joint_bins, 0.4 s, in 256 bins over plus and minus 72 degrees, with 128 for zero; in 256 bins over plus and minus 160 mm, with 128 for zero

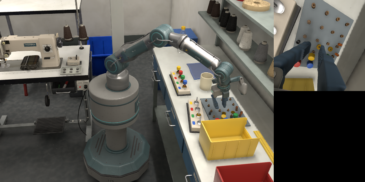R joints 27 45 67 15 65 42, 679 -261 71, 16 19 -97, 95 24 21, 27. Torso joints 14. Camera 357 -1580 1025, -10 82 -56, 99 12 0

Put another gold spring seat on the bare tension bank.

126 135 118 128 134 118 77 128
